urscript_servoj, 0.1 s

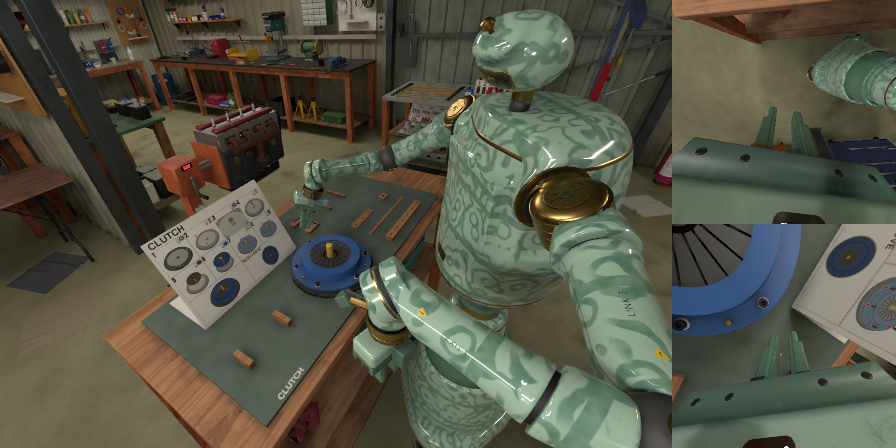R joints 46 36 -43 89 77 -101 -38, 551 -253 96, 30 7 -95, 93 22 31, 13. L joints 64 78 -62 127 121 -113 32, 347 349 208, 0 0 -100, -79 -62 0, 21. Torso joints 419. Base. Camera 399 642 750, 4 -80 -59, -100 0 -7
servoj([0.8023, 0.6239, -0.7488, 1.5569, 1.3464, -1.7630, -0.6716]) # right
rq_move(224) # right
servoj([1.1178, 1.3599, -1.0831, 2.2131, 2.1181, -1.9690, 0.5643]) # left
rq_move(206) # left
set_torso([0.419])
set_base([0.000, 0.000, 0.0000])

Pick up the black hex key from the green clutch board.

servoj([0.7583, 0.6940, -0.7019, 1.5334, 1.3686, -1.6283, -0.9718]) # right
servoj([1.1181, 1.3594, -1.0834, 2.2129, 2.1181, -1.9700, 0.5651]) # left
set_base([0.000, 0.000, 0.0004])
